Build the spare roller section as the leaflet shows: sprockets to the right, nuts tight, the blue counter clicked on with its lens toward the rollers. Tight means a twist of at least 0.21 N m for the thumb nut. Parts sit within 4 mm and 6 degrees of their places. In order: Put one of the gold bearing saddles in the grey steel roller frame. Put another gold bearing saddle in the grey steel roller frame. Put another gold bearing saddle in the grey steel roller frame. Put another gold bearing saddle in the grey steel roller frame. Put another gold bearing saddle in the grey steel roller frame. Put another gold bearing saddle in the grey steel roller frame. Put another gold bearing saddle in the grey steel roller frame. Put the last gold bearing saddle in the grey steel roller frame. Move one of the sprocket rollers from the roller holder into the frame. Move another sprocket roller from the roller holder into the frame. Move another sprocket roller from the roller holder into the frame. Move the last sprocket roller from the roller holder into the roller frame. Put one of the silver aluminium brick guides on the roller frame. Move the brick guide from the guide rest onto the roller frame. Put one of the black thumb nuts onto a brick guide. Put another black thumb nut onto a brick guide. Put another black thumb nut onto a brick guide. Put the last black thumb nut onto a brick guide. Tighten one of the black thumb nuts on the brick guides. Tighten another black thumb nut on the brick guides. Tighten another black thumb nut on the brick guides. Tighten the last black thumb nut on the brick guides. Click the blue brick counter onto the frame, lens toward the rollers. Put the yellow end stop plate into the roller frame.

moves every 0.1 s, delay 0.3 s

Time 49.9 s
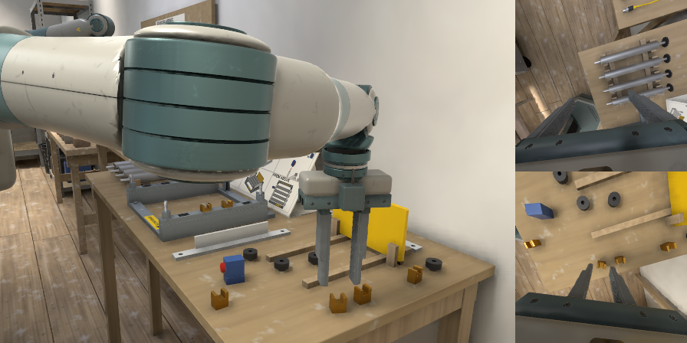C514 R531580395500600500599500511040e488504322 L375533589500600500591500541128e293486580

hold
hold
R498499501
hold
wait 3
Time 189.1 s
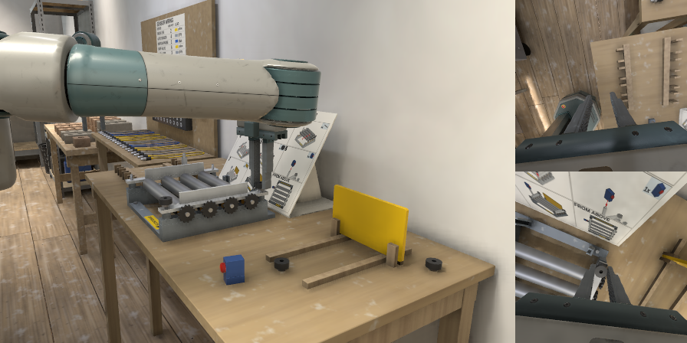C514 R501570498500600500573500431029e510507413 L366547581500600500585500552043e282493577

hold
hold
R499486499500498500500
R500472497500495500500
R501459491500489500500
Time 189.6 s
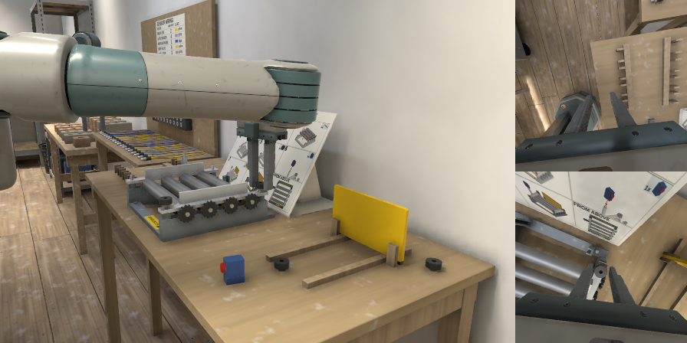C514 R501571498500600500573500431038e510507413 L366547581500600500585500552043e282493577

R502456480500483500505
R505468465500479500500
R507484451500477500500
R509501440500477501500
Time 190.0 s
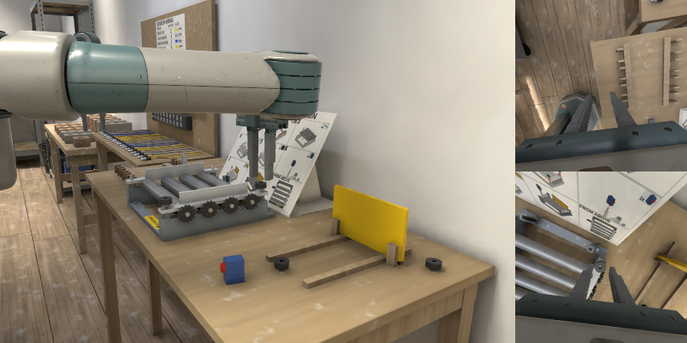C514 R502561496500600500579500439038e511502411 L366547581500600500585500552043e282493577

R509512435500478501500
R510518433500479501500
R509521432499480500500
R509521432499480500500
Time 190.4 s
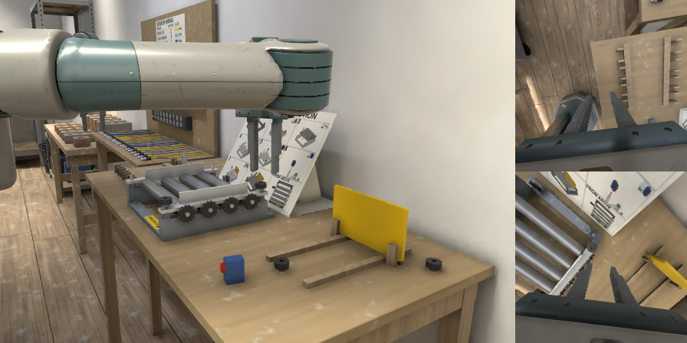C514 R504558479500600500592500461043e513501394 L366547581500600500585500552043e282493577

R509521432499480500500
R509521432500480500500
R510521432500480500500e483503433
R509522434500480500500
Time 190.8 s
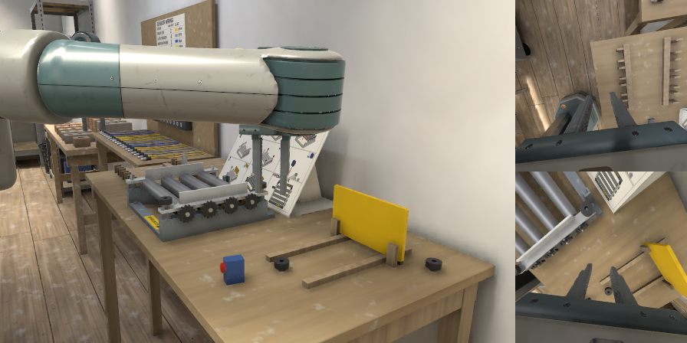C514 R507565457500600500599500483043e511505372 L366547581500600500585500552043e282493577

R508523440499480500500
R505526455499484500500
R503526473499488500500
R501522487499493500500
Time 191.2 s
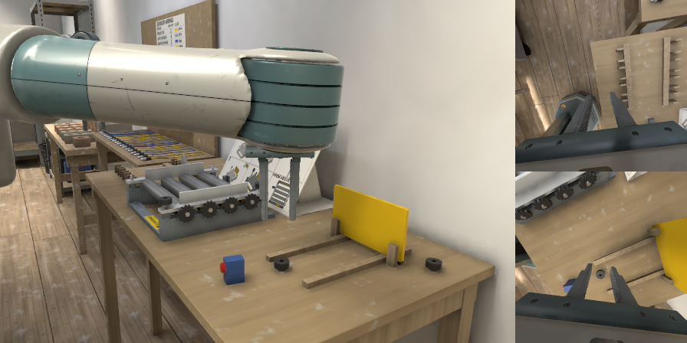C514 R510572436500600500600500506043e505506351 L366546581500600500585500552043e281492577

R500516496500496500500
R500509498
R499505499
hold
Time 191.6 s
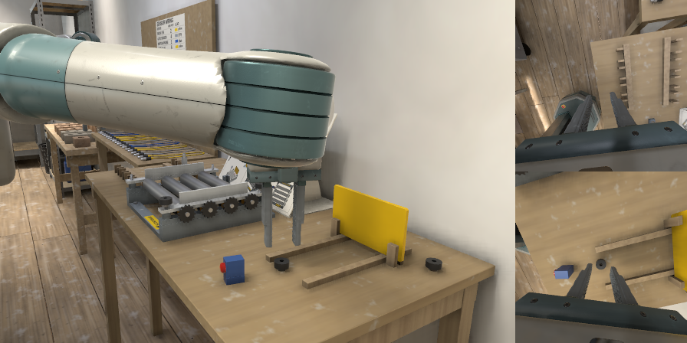C514 R511580429500600500599500517043e502507345 L366547581500600500585500552043e282492577

hold
R500500500
hold
hold
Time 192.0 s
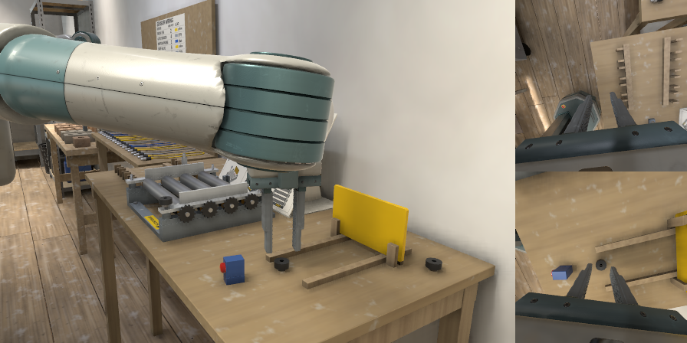C514 R511582429500600500599500517043e502508345 L366546581500600500585500552043e282492577

hold
R499499499
hold
hold
R499499500
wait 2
R498508500
R498516501500499501500
R498521500
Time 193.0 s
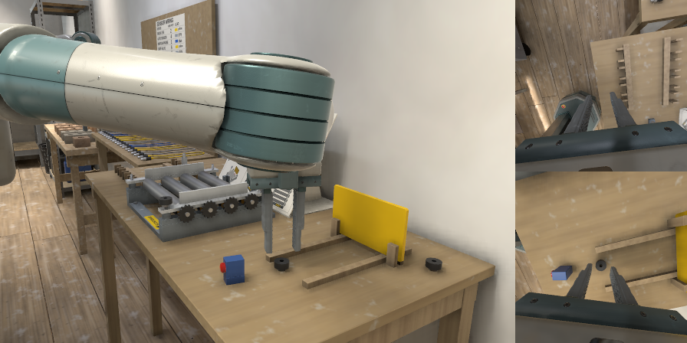C514 R511582430500600500599500517043e502508345 L366547581500600500585500552043e281492577

R499519500
R499514500
R499509500
R499506499
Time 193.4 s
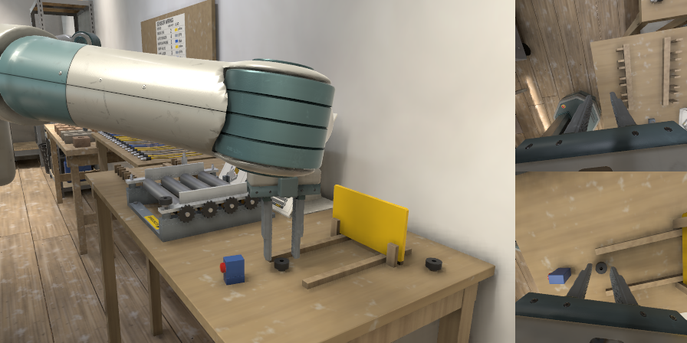C514 R511587430499600500598501518043e502510346 L366547581500600500585500552043e281492577

hold
R500502499
hold
R500500500500500500473
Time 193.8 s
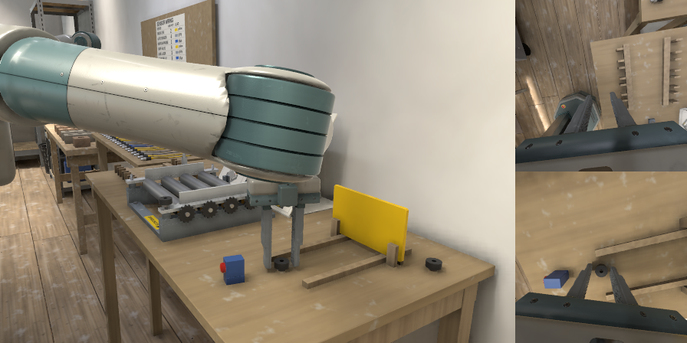C514 R511590430499600500598501518043e502511346 L366547581500600500585500552043e282492577

R499499500
hold
hold
hold
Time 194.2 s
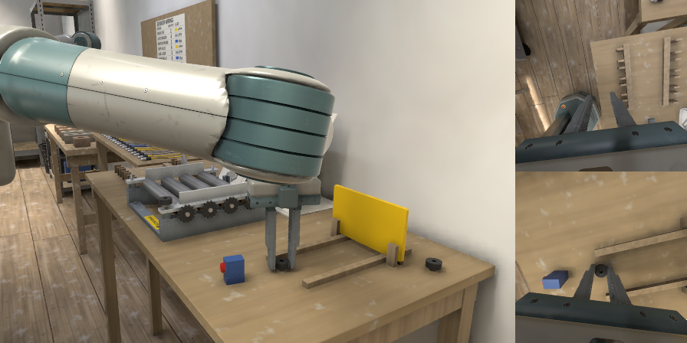C514 R511591430499600500598501518028e502511346 L366547581500600500585500552043e281492577

hold
R499485500
R497470501
R492452506
R484443513500499500500
R473444524500498500500
R463453533e515488536
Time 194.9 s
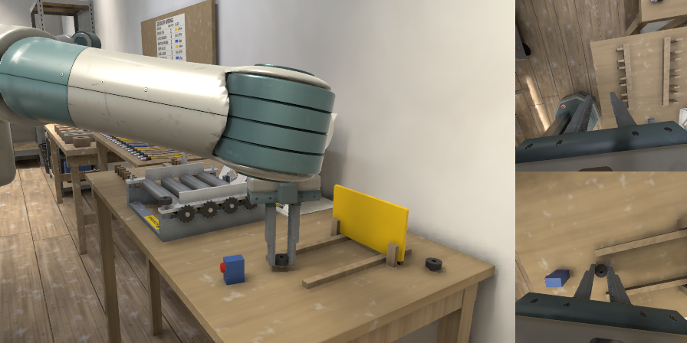C514 R511587430499600500598501518028e502510346 L366547581500600500585500552043e281492577

R454467540499498500500e518490548
R449478545500498500500e517495559
R446486547e516499564
R445489549500498501500
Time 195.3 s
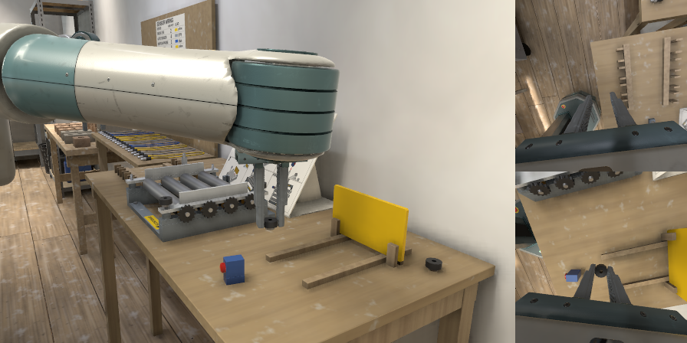C514 R504570437500600500598500519028e505506351 L366546581500600500585500552043e282492577

R444492548
R444492549500498501500
R444491549
R445491549501498500500e498497578
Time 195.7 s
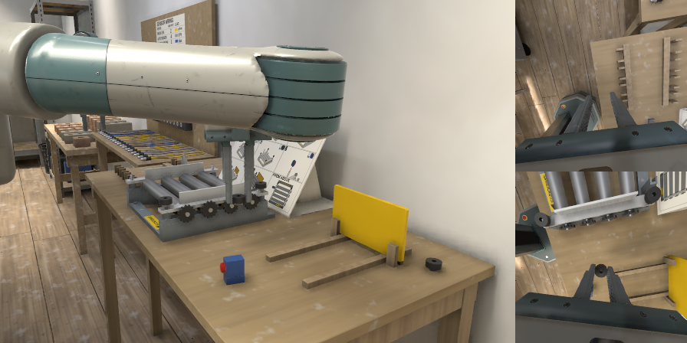C514 R485564454500600500598500521028e512505377 L366547581500600500585500552043e282492577

R445491549e493495579
R445492548
R444492548501499501500
R445492548501498501500
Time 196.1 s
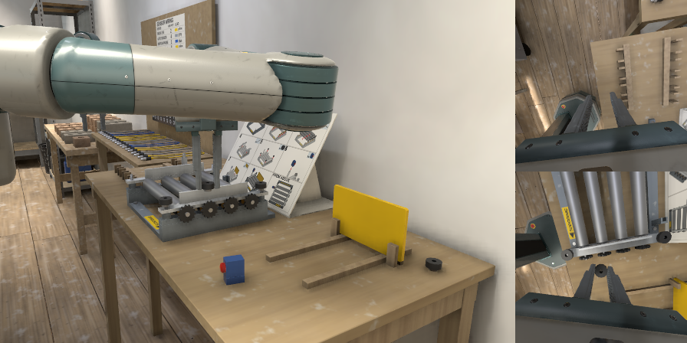C514 R467561470500600499597500523028e512504402 L366547581500600500585500552043e281492577

R445492548
R445492548501498500500
R445492548
R445491548501498500500
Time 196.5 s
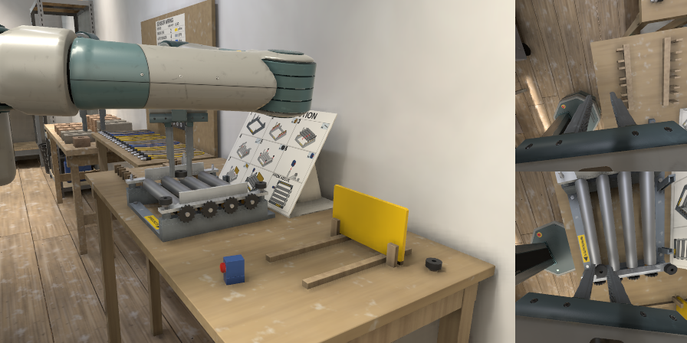C514 R450559486500600499597500525028e506503428 L366547581500600500585500552043e281492577

R445491548
R446493548
R448503545501498500500
R454515540
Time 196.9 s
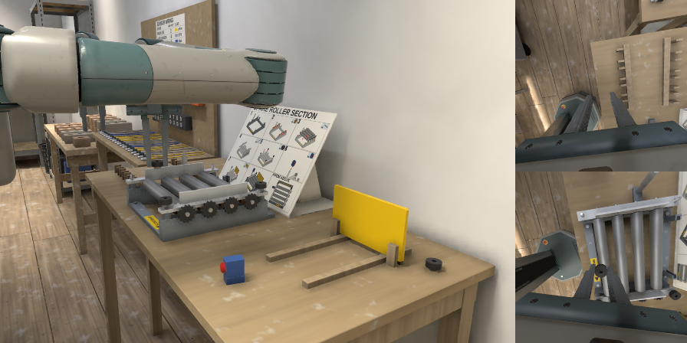C514 R432556503500600499596500526028e494501451 L366547581500600500585500552043e282492577

R467527528
R482531516
R494524505
R499513500
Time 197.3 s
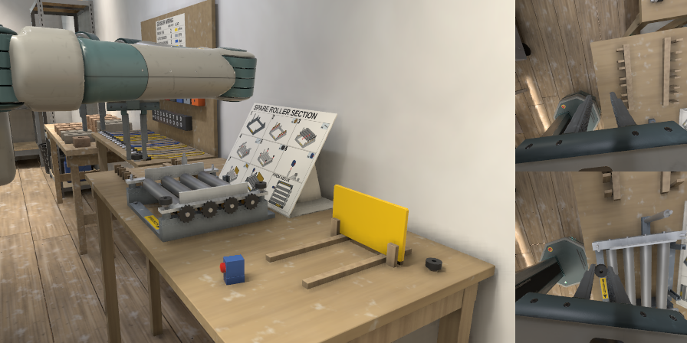C514 R415558518500600499596500528028e480502467 L366547581500600500585500552043e282492577

hold
hold
hold
hold
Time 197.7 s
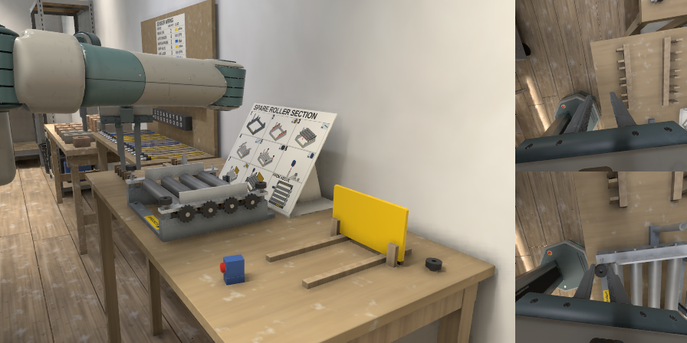C514 R413565520500600500596500528028e479506468 L366547581500600500585500552043e282492577

hold
hold
hold
hold
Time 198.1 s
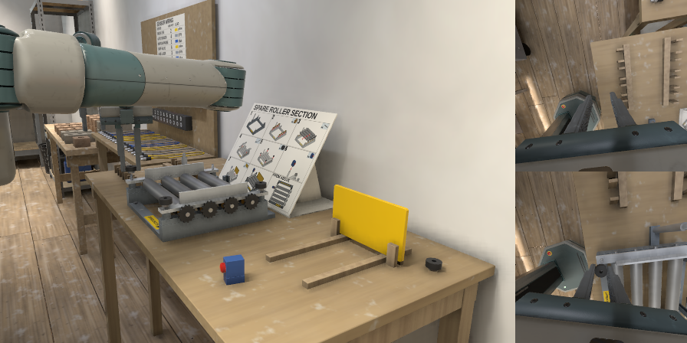C514 R413566520500600500596500528028e479506468 L366547581500600500585500552043e282492577

hold
R501499498
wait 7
R498500503
R496501508
R495502511
R495503510
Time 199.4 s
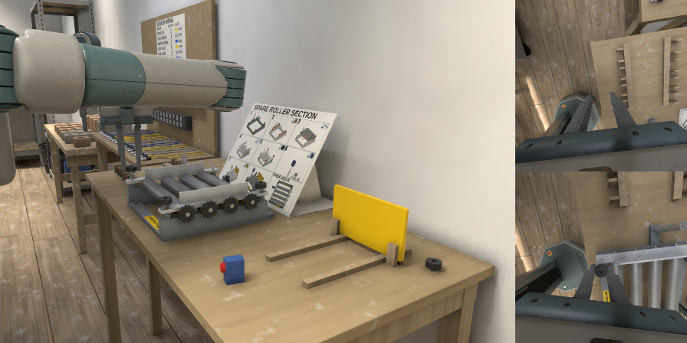C514 R413566520500600500596500528028e479506467 L366547581500600500585500552043e282492577

R497505506
R498508502
R499510499500499500500
R500511498
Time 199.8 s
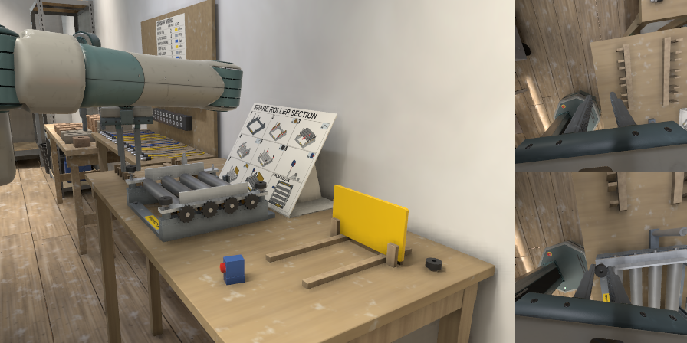C514 R411567524500600500596500528028e477506470 L366547581500600500585500552043e282492577

R500508498
R500505498
hold
hold
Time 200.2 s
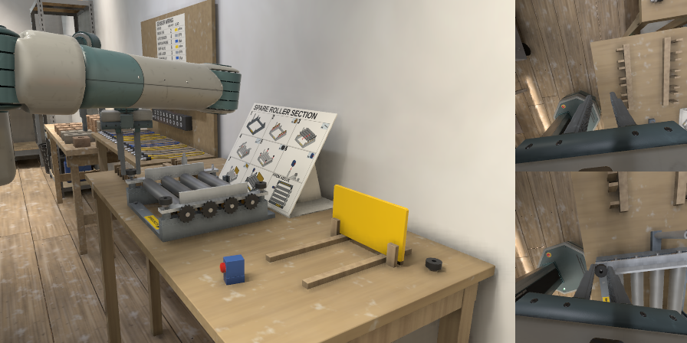C514 R411570524500600500596500529028e476508470 L366547581500600500585500552043e282492577

R500501498500500500511
hold
hold
hold
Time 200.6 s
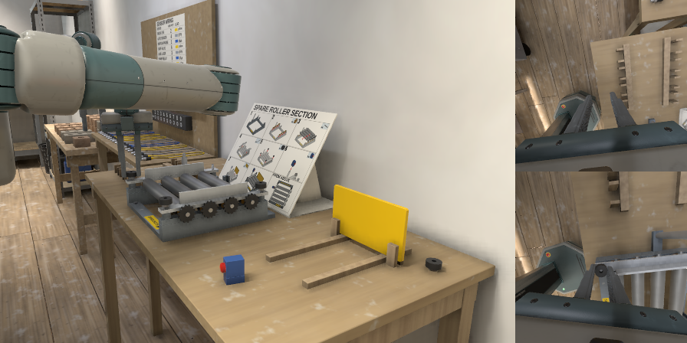C514 R411571524500600500596500529027e476509470 L366547581500600500585500552043e282492577

R499498499
hold
hold
R500499499
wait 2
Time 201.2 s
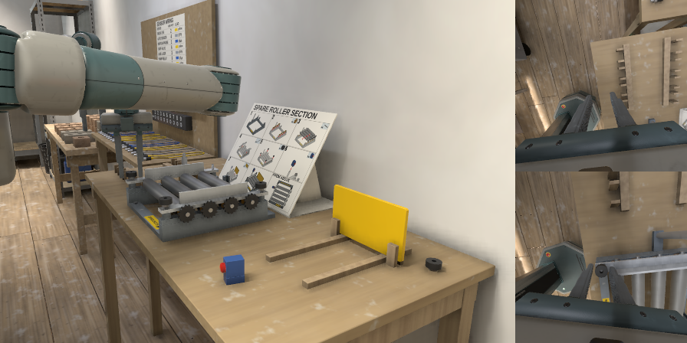C514 R411571524500600500596500529038e476509470 L366547581500600500585500552043e282492577

R500486498500502500500
R501471498500504500500
R507452495500508500500
R514443491500512500505
R528444484500516500500e522462480
R541453476500518500500e531457468
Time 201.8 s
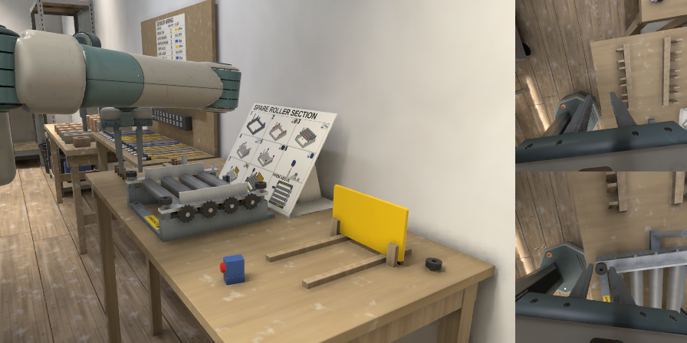C514 R411566524500600500596500527038e476507470 L366547581500600500585500552043e282492577

R552468470500518500500e538464457
R559482467500517500500e541479450
R562493465499515500500e540494447
R563498465499515500500e538501445
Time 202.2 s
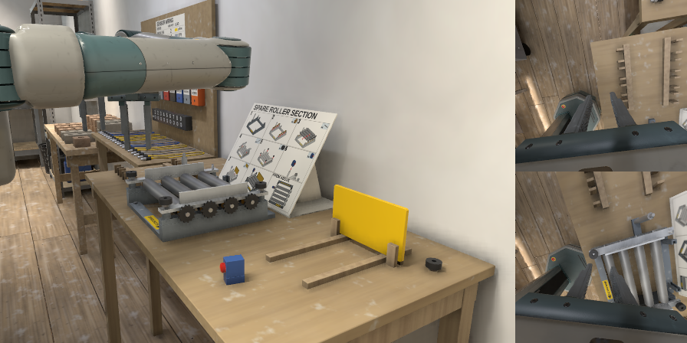C514 R423548518500600500600500507043e486491461 L366547581500600500585500552043e282491577

R563500464499514500500e535502443
R563501464500514500500
R564501463500514500500
R564501464500514500500
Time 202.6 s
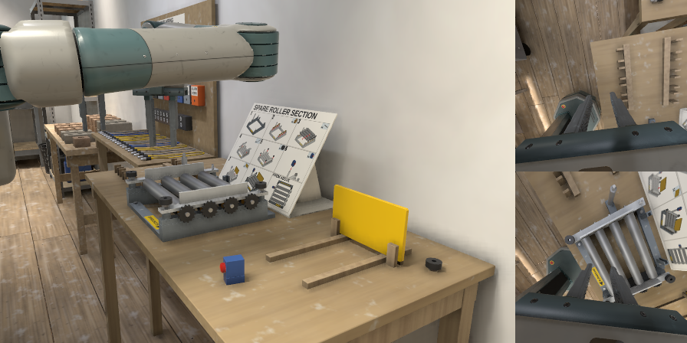C514 R443546507500600500599500490043e498490443 L366547581500600500585500552043e281491577

R564501464499514500500
R564501464499514499500
R564501464500515499500
R563501464500515499500
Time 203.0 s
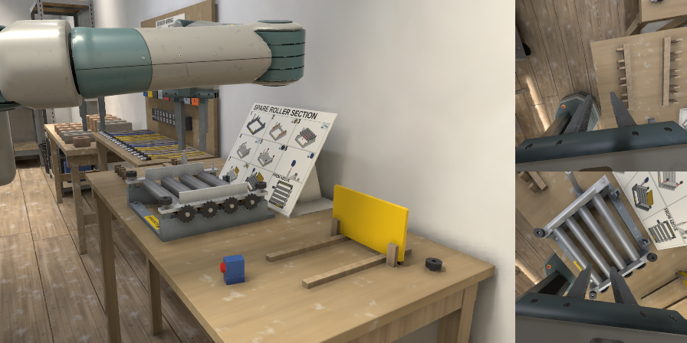C514 R464547496499600500597501474043e507491423 L366547581500600500585500552043e281492577

R563501464500514500500
R563501464500514500500
R564501464500514500500
R564501464500514499500e502500457
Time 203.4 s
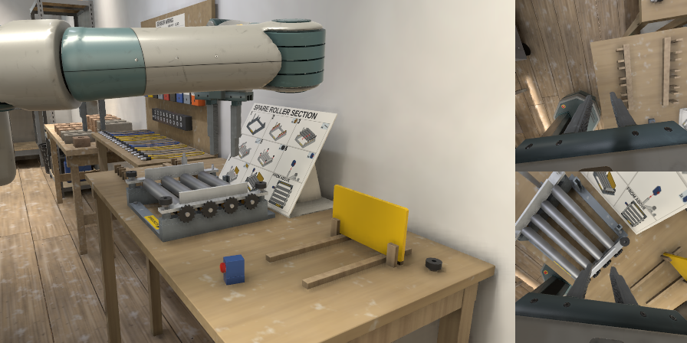C514 R484548485499600500591501459043e512493404 L366547581500600500585500552043e281492577

R564501464499514499500
R564501464499514499500
R564500464500515499500
R564501464500515499500
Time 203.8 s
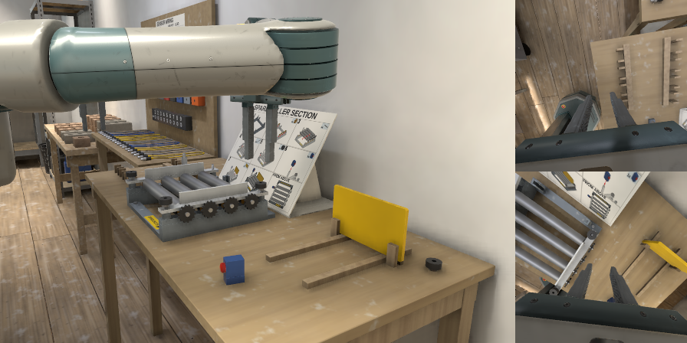C514 R505548473499600500584501445043e513494389 L366547581500600500585500552043e281492577

R563501464500514499500
R563501464500514499500
R563501465500514499500
R563501464500514499500
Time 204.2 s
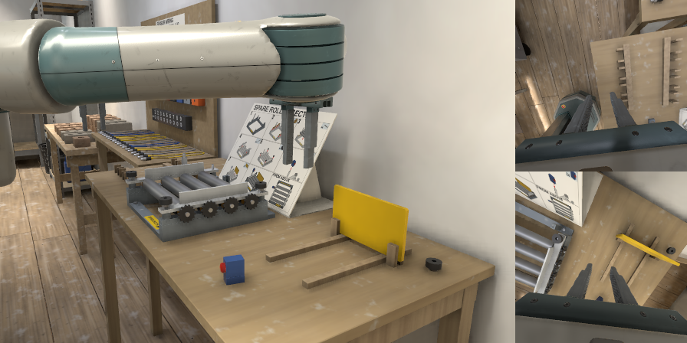C514 R526549462499600500573501432043e512494379 L366547581500600500585500552043e281492577

R563501465500514499500e499498494
R563501465500514499500e500496499
R563501465500514499500
R563502465500515499500
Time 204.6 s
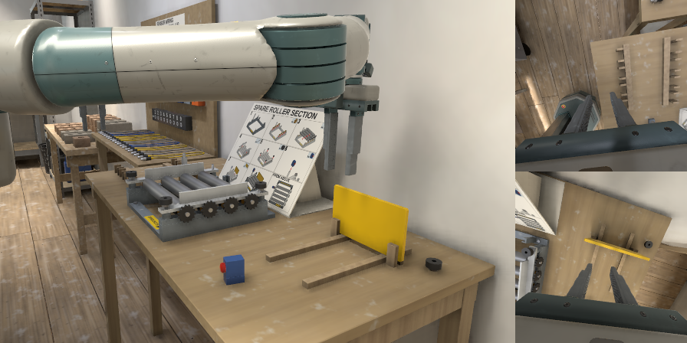C514 R547549451499600500562501421043e511495374 L366547581500600500585500552043e281492577

R562509465500516499500
R560517467499517499500
R552531471499517499500
R543544477499518498500
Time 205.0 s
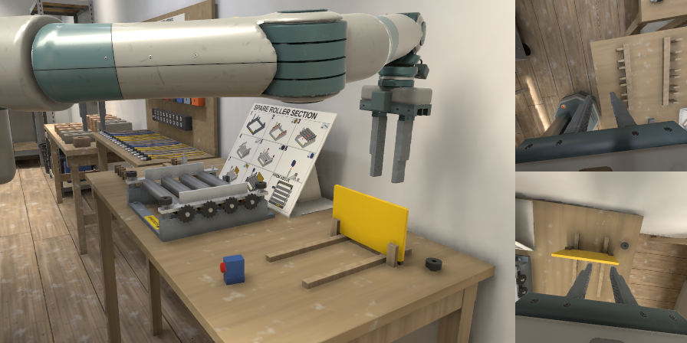C514 R567550439498600501548501412043e512494376 L366547581500600500585500552043e281491577

R529556484499517498500
R518561490500516498500
R508555496500512498500
R503544498500509499500
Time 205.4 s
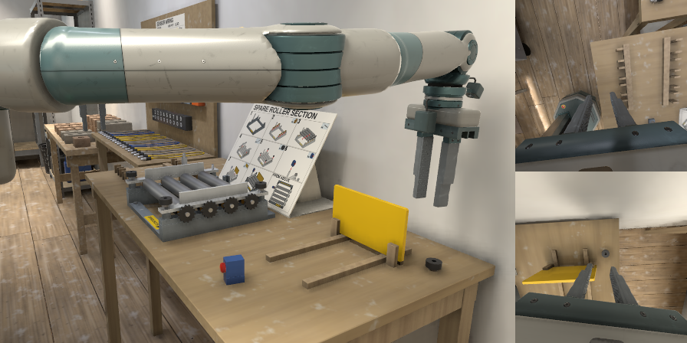C514 R583563431498600500529501404043e512498383 L366547581500600500585500552043e281491577

R500530500500505499500
R499519500
R498511500
R499506500
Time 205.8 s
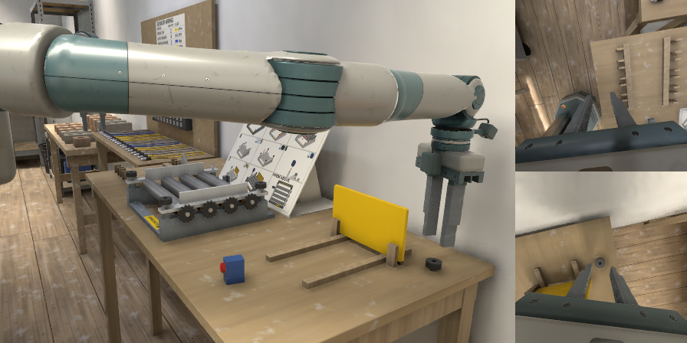C514 R585579430499600500518500402043e512506386 L366546581500600500585500552043e281491577

hold
hold
hold
hold
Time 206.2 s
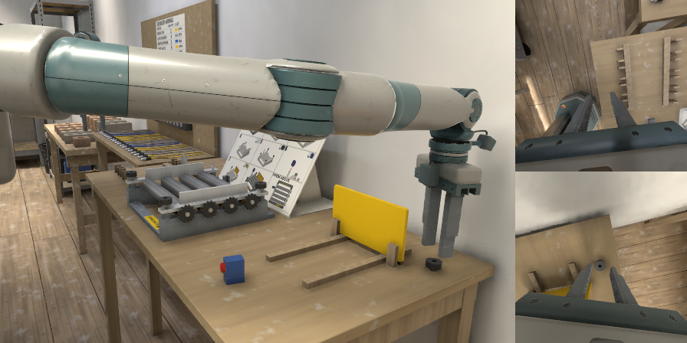C514 R585582430500600500517500402043e512508386 L366546581500600500585500552043e281491577

hold
hold
R498499500
R497499500
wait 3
R499500500500495500500
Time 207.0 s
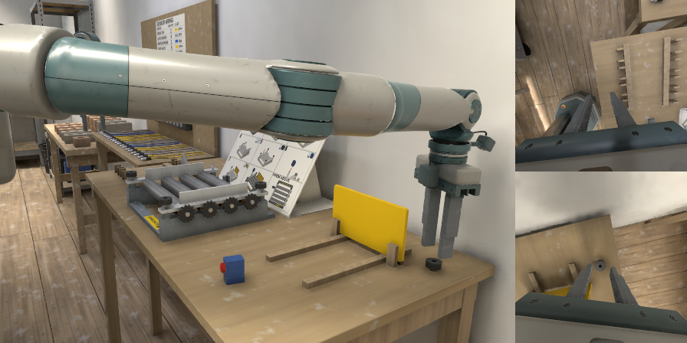C514 R585582430500600500517500402043e512508386 L366547581500600500585500552043e281491577

R499501501500490500500
R499504501500485499500
R499507501500482499500
R499513500500485499500
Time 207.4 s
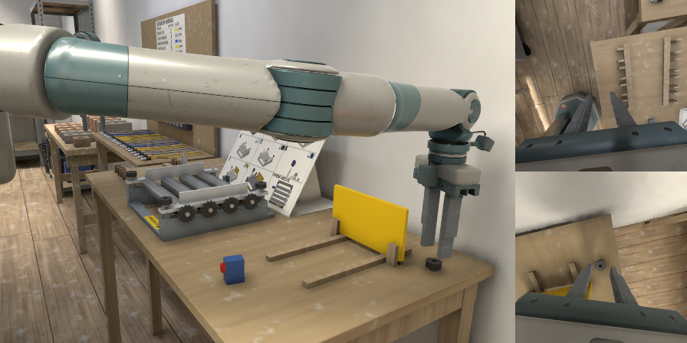C514 R585582430500600500522500402043e512508386 L366546581500600500585500552043e281491577

R499518500
R499518500
R499514500
R499508500
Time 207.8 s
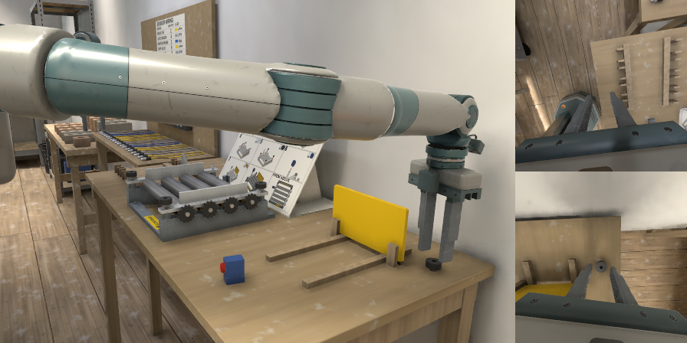C514 R585586431500600500537500407043e512510386 L366546581500600500585500552043e281491577

R499504499500500500500
hold
R499500499
hold
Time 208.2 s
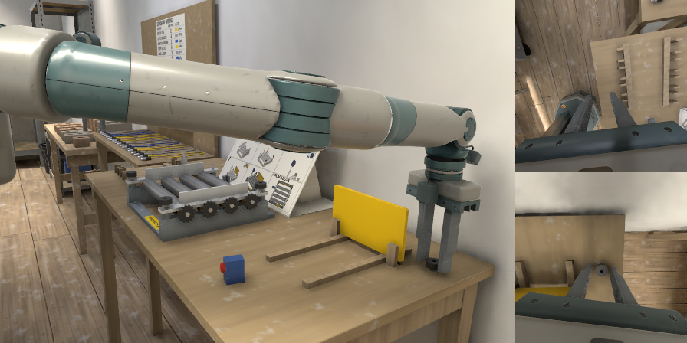C514 R585590431500600500538500408043e512511387 L366547581500600500585500552043e281491577

R499499500500500500473
hold
hold
hold
hold
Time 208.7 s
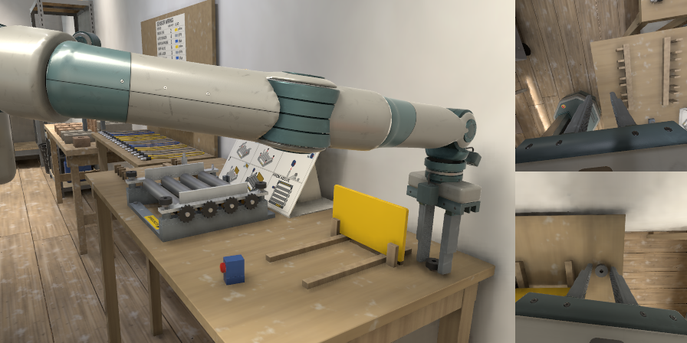C514 R585591431500600500538500408028e512512387 L366547581500600500585500552043e281491577

hold
R499486499e501499499 Le504506503
R498471499
R498451499
R497438500500501500500
R493432505
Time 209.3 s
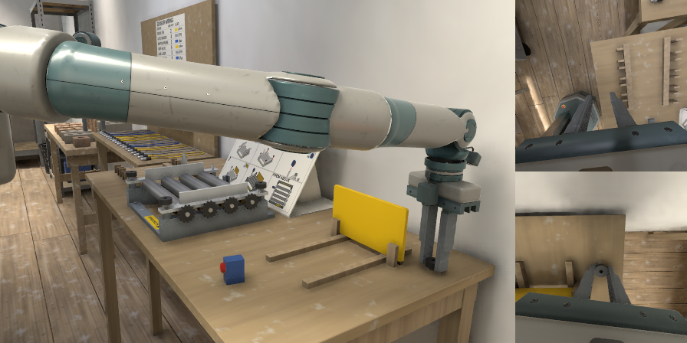C514 R585589431500600500538500408028e512511386 L366547581500600500585500552043e281492577

R486433511
R476441521500501501500
R466452531500502501500
R458468540
